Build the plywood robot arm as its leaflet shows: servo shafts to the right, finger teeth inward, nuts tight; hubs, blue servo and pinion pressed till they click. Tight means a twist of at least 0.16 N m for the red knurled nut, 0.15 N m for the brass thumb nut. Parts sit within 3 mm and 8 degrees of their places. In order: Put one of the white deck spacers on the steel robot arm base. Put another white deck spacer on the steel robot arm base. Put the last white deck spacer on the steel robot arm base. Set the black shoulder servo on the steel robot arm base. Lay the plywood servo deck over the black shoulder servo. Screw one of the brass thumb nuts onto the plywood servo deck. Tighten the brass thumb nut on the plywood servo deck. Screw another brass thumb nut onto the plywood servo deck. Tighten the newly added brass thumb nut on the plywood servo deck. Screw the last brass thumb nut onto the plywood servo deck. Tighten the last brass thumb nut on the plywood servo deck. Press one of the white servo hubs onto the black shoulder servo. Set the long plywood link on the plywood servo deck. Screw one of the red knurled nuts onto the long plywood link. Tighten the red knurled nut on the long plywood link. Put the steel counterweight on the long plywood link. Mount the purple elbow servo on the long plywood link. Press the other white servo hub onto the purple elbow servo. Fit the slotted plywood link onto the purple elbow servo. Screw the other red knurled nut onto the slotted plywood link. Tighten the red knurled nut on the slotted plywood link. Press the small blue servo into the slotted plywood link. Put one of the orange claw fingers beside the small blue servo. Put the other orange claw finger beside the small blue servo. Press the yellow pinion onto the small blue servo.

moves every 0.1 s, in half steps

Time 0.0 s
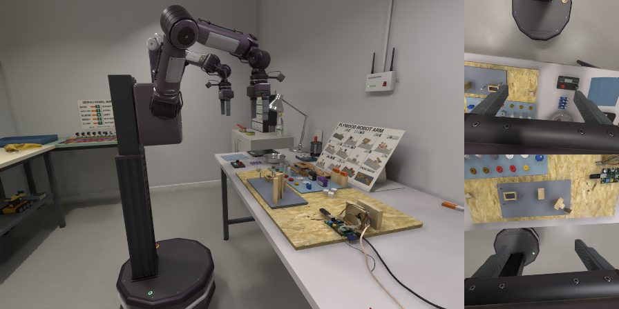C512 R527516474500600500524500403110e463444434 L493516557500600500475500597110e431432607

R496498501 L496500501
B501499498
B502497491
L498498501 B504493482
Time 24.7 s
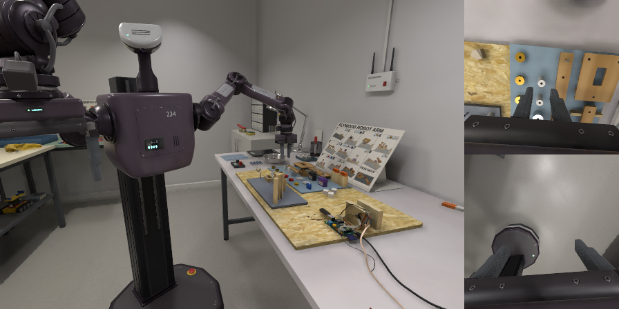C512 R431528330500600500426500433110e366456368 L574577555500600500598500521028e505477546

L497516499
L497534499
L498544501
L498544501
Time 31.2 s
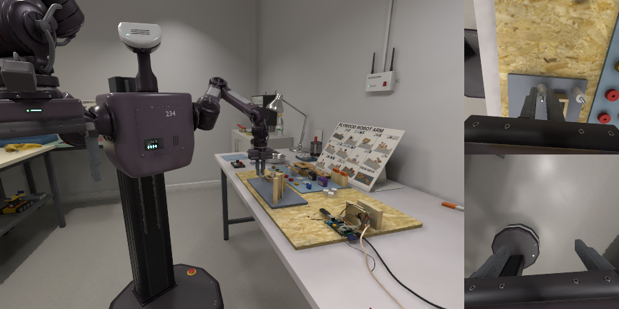C512 R431528330500600500426500433110e366456368 L534589518500600500598500521015e483481556

hold
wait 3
L498500501500500500510
hold
hold
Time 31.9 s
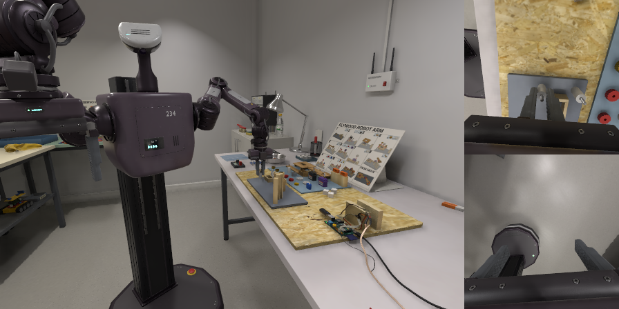C512 R431528330500600500426500433110e366456368 L534589518500600500598500521017e483481556

hold
hold
L498498501
L498494501
L498476501
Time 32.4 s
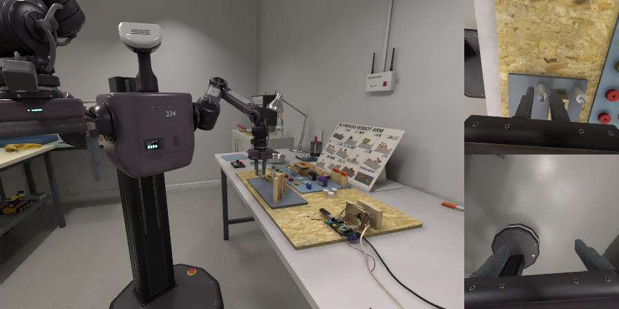C512 R431528330500600500426500433110e366456368 L534589518500600500598500521025e483481556

L506458504500498500503
L531450521
L560452536
L578464546
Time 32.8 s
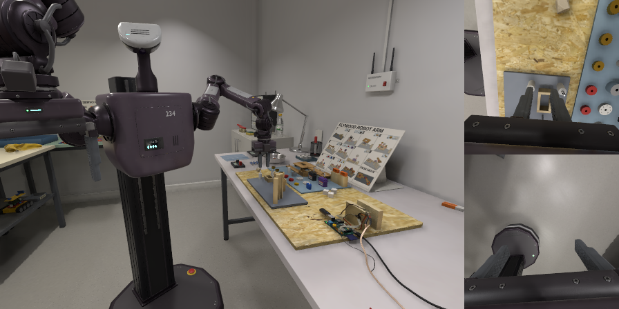C512 R431528330500600500426500433110e366456368 L541579522500600500598500522028e482478555

L587476552
L592486554
L590494555
L587500552
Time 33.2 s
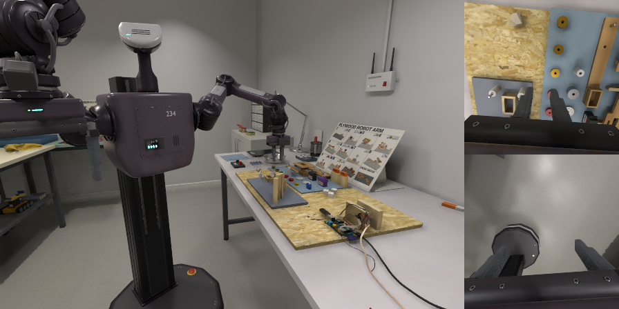C512 R431528330500600500426500433110e366456368 L561575534499600500598501521028e494479552

L582506549
L566508540501500497500
L544508529
L520504514
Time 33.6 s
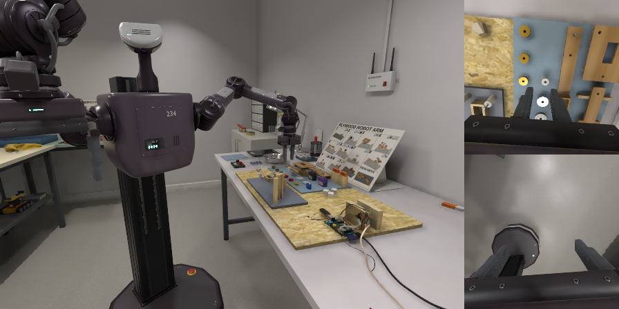C512 R431528330500600500426500433110e366456368 L576577543499600500598501521028e506482549

hold
L498496501
hold
L498502501
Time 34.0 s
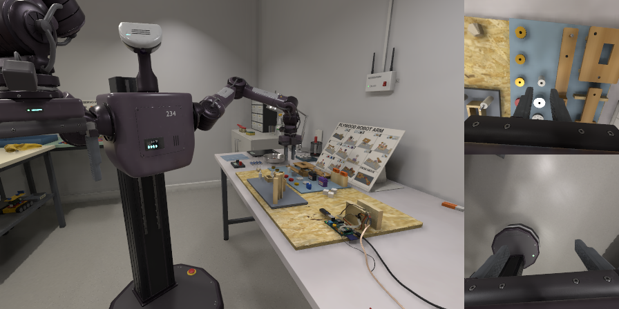C512 R431528330500600500426500433110e366456368 L577577543500600500598500521028e506482548

L498516501
L498532501
L498542501
L498544501
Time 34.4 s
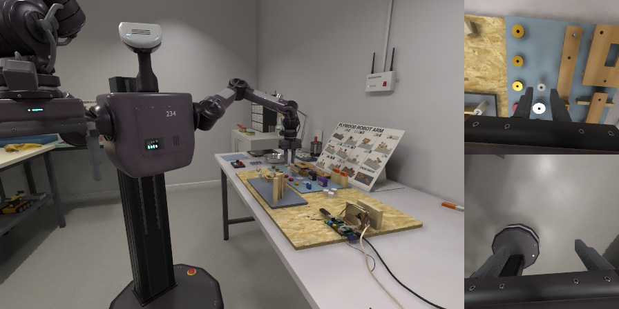C512 R431528330500600500426500433110e366456368 L577584544500600500598500521028e508485549

L497536499
L497526499
L496512501
hold
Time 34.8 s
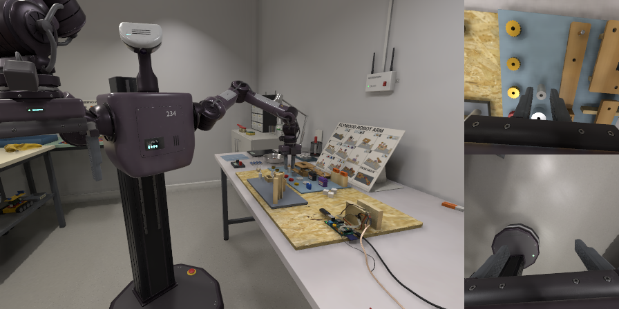C512 R431528330500600500426500433110e366456368 L577590544500600500598500521028e510487549

hold
L497498499500500500472
hold
hold
hold
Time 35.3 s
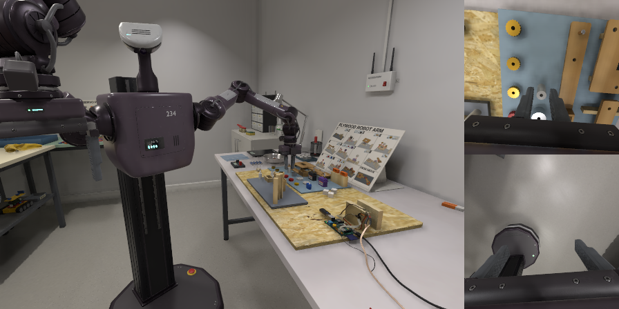C512 R431528330500600500426500433110e366456368 L577590543500600500598500521018e510487549

hold
hold
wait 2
L496480499e493500505
L491462493
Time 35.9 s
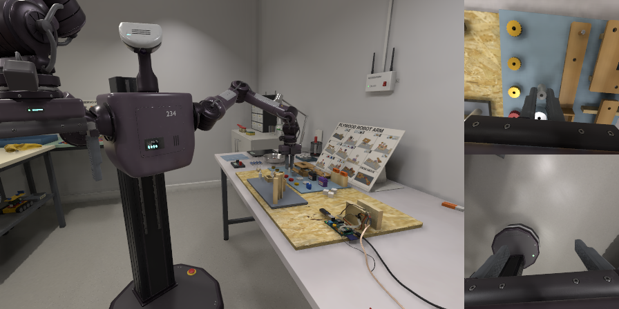C512 R431528330500600500426500433110e366456368 L577589543500600500598500521015e509487549

L476454470
L462456448
L452460432
L448466427
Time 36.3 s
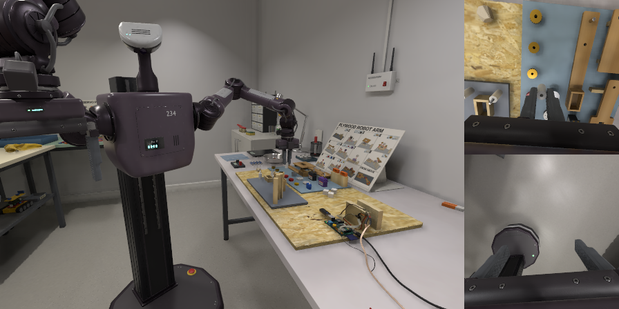C512 R431528330500600500426500433110e366456368 L570580533500600501598500521015e502483551

L445474424
L445480424
L445484424e490484497
L444490420e497484492
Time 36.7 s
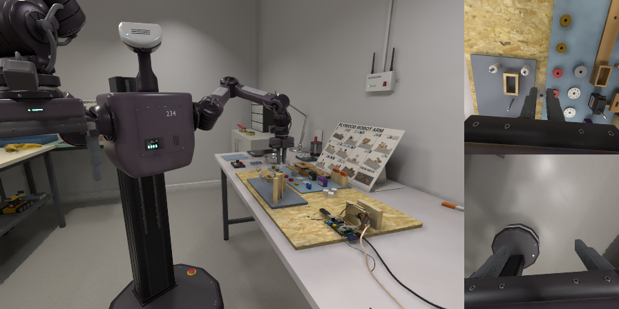C512 R431528330500600500426500433110e366456368 L559575516500600501598500521015e498480551

L444496422e504500499
L449500429
L460504448
L473510467
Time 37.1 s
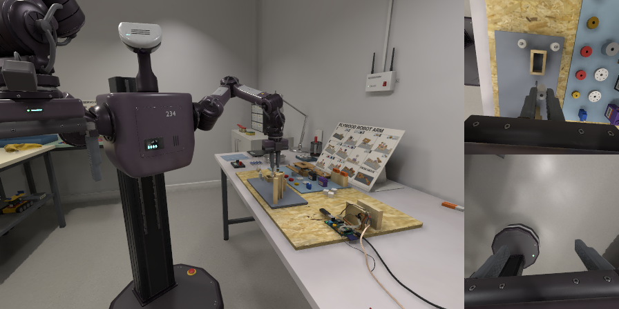C512 R431528330500600500426500433110e366456368 L548575501500600501598500521015e500481551

L488508483
L496502495
L498498501
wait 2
L498500501
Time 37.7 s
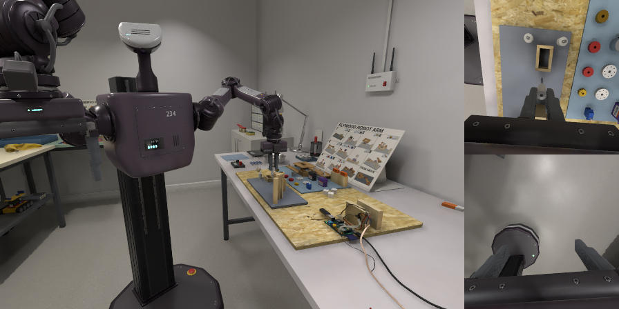C512 R431528330500600500426500433110e366456368 L547576499500600500598500521015e501482551

L499502503
L499504503
L498504501
L498504501
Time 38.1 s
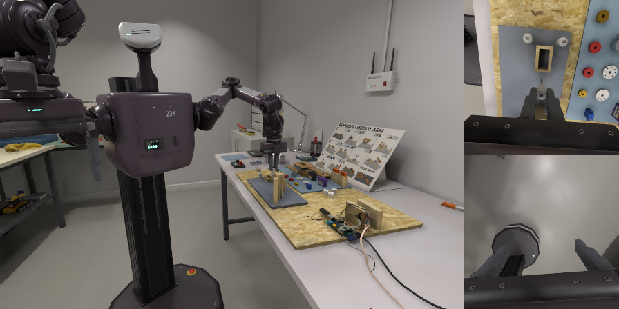C512 R431528330500600500426500433110e366456368 L547577499500600500598500521015e501482551

L496504501
L498506501
L498508501
L498510501
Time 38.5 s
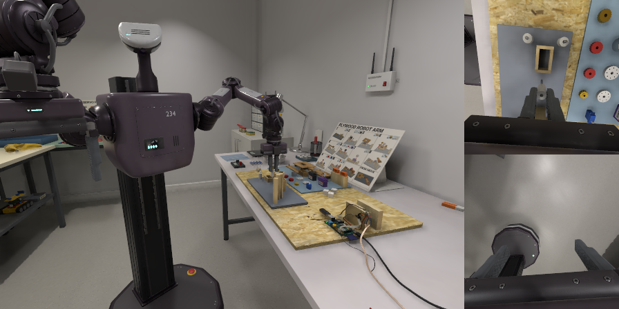C512 R431528330500600500426500433110e366456368 L547579499500600500598500521015e502482551

L498510501
L498510501
L498510501
L498510501
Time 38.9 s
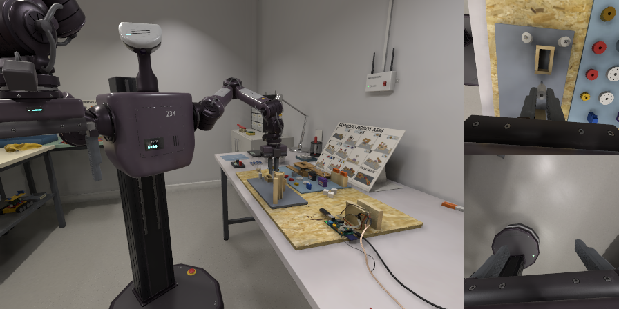C512 R431528330500600500426500433110e366456368 L547581499500600500598500521015e503483551

L498510501
L498508501
L498508501
L498510501
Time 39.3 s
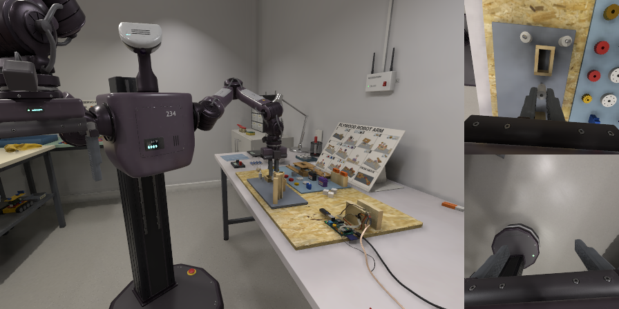C512 R431528330500600500426500433110e366456368 L547584499500600500598500521015e504483550

L498510501
L498510501
L498510501
L498510501
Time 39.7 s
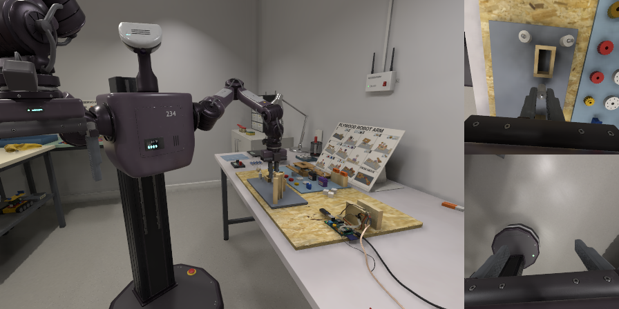C512 R431528330500600500426500433110e366456368 L547586499500600500598500521015e505484550

L498510501
L498510501
L498510501
L498508501
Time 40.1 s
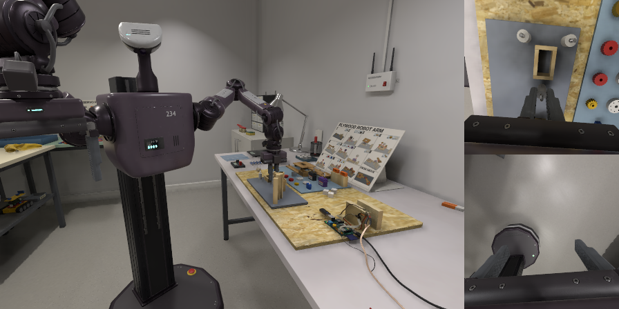C512 R431528330500600500426500433110e366456368 L547589499500600500598500521015e506484550

L498498501
hold
hold
hold
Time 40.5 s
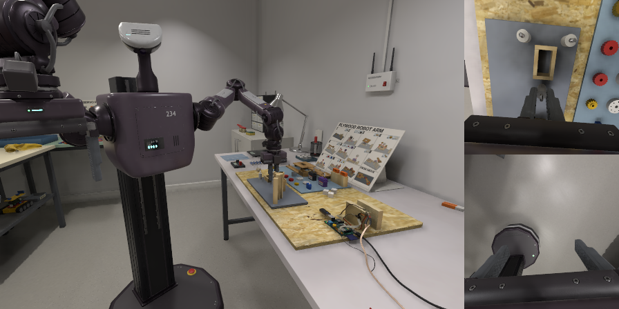C512 R431528330500600500426500433110e366456368 L547589499500600500598500521015e506484550

hold
hold
L498498501500500500510
hold
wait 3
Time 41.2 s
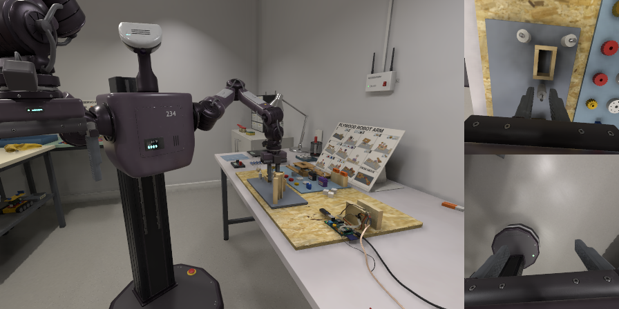C512 R431528330500600500426500433110e366456368 L547589499500600500598500521025e506484550

hold
hold
L498488501
L498470501499500498508
L515456505
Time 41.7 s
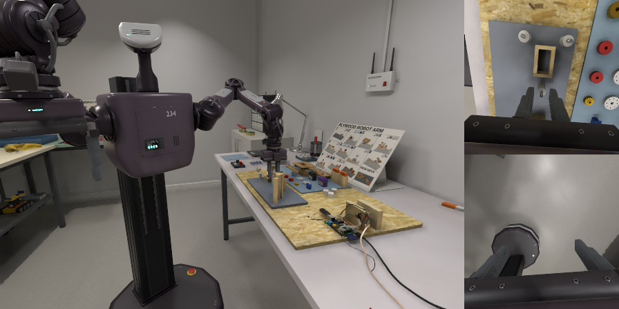C512 R431528330500600500426500433110e366456368 L547584499500600500598500521025e504483550

L541450513500500500500
L566456519
L583470523e532488476
L590480525e540490471
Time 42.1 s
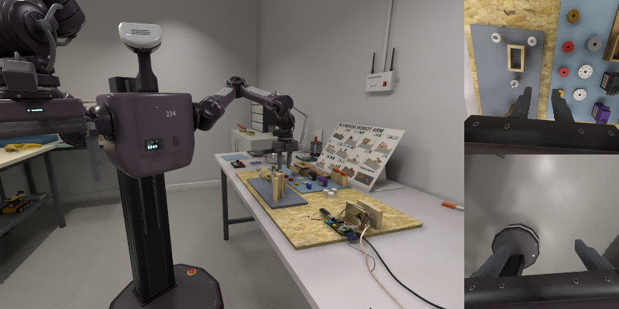C512 R431528330500600500426500433110e366456368 L563576504500600500598500521033e507482548

L590484525e545494467
L590488525e549500465
L591494527e553510464
L588500526e553508458
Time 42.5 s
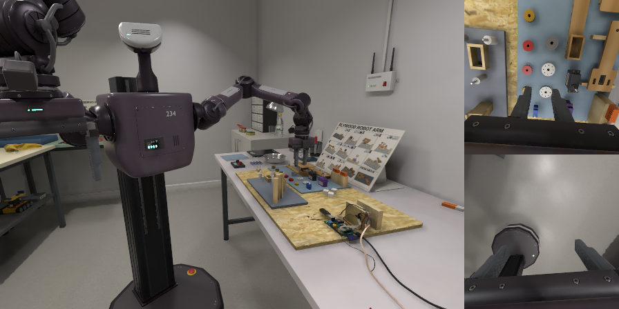C512 R431528330500600500426500433110e366456368 L583575509499600500598501521033e518482541

L584506525e553516458
L570506522e546518462
L550506516e534506464
L529502509e520498474
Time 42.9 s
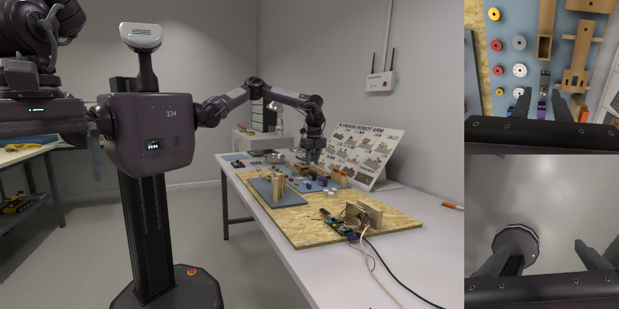C512 R431528330500600500426500433110e366456368 L597577514499600500598501521033e527484532

hold
L500496500
hold
hold
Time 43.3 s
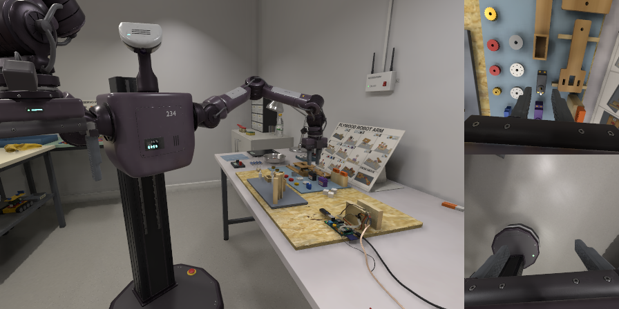C512 R431528330500600500426500433110e365456368 L598576514500600500598500521033e528484531

L497510499
L497526499
L496538501
L496544501
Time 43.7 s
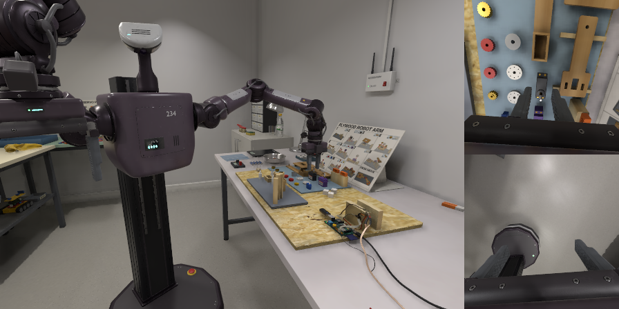C512 R431528330500600500426500433110e366456368 L598583514500600500598500521033e529487531

L498540501
L498530501
L496518499
hold
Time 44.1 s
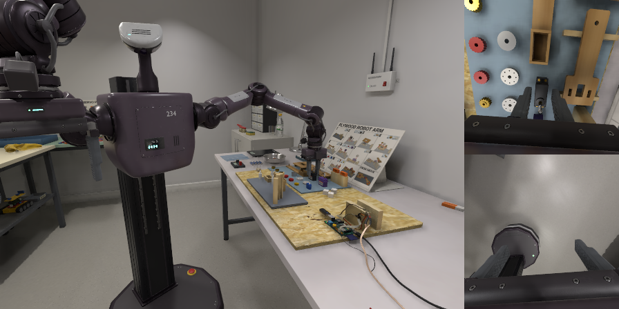C512 R431528330500600500426500433110e366456368 L598589514500600500598500521033e531491531

hold
L496498501500502500467
hold
hold
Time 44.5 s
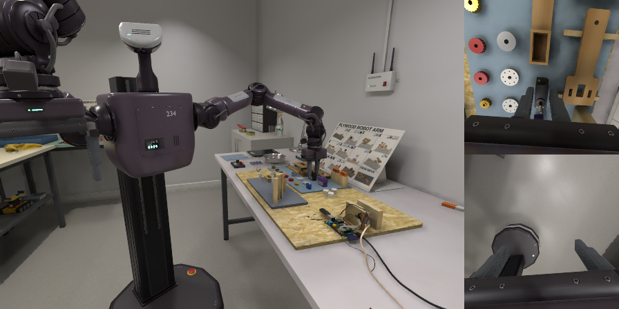C512 R431528330500600500426500433110e366456368 L598589514500600500598500521020e531491531

hold
hold
hold
L494480500
L485462499
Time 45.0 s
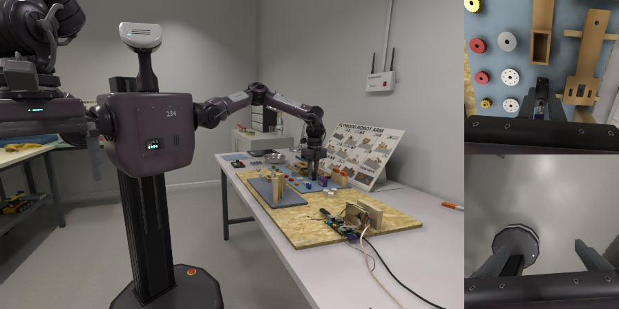C512 R431528330500600500426500433110e366456368 L598588514500600500598500521019e530490532

L459454498
L431456497
L414462497
L404472499e437450527
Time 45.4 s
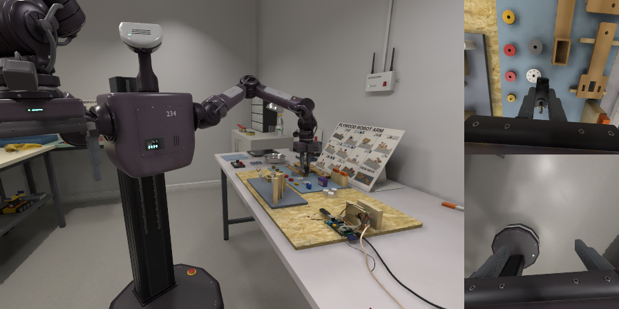C512 R431528330500600500426500433110e365456368 L585579513501600500598499521019e520480538

L402482499e436454523
L402486499
L403490497
L403496497
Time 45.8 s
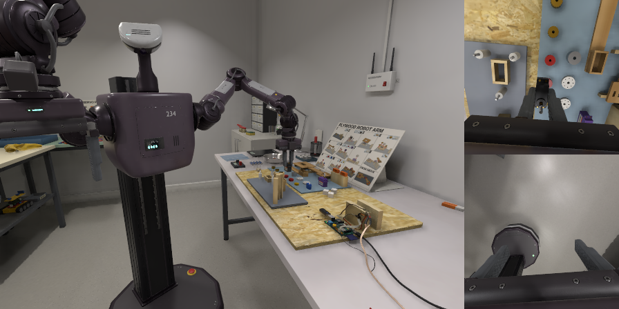C512 R431528330500600500426500433110e366456368 L564576512500600500598500521019e505472543

L408506497
L416516496
L435520498
L457518499
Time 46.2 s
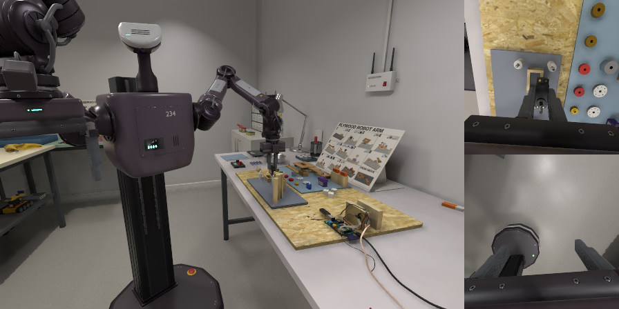C512 R431528330500600500426500433110e366456368 L547580511500600500598500521019e494469546

L479510501
L494502500
hold
L498498501
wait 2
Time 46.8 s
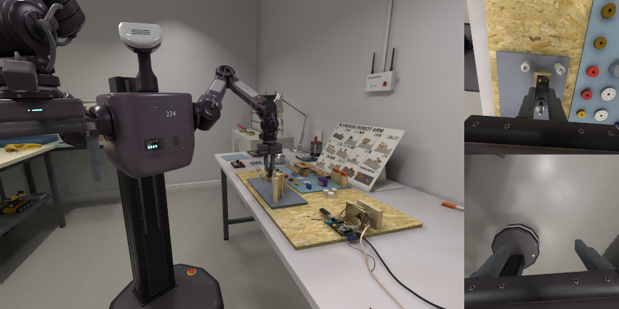C512 R431528330500600500426500433110e366456368 L544581511500600500598500521019e493469546

L498500501500498500500
L498502501
L499502503
L498502501
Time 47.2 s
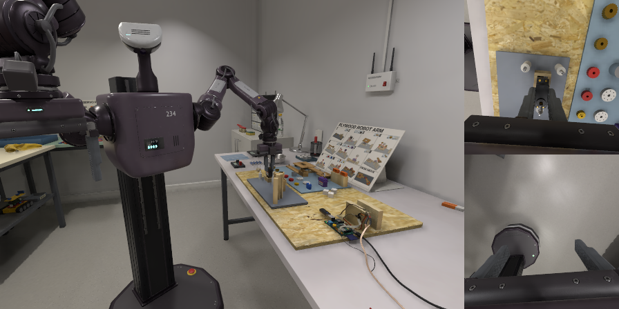C512 R431528330500600500426500433110e366456368 L544582511500600500598500522019e493469546

L498502501
L498502501
L498504501
L498508501
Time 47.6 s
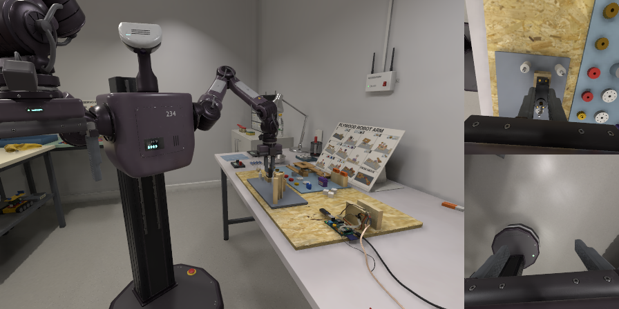C512 R431528330500600500426500433110e366456368 L544583511500600500598500521019e494469546

L498510501
L498510501
L498510501
L498510501
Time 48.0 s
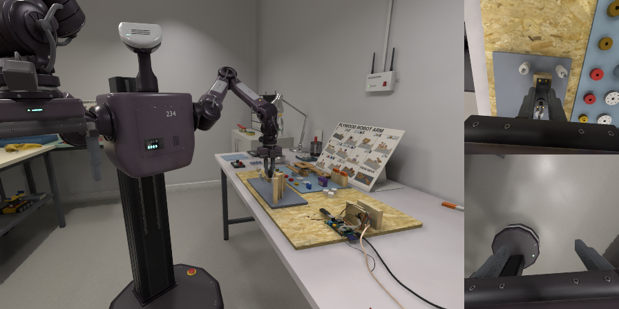C512 R431528330500600500426500433110e366456368 L544585511500600500598500521019e496471546

L498508501
L498508501
L498510501
L498510501
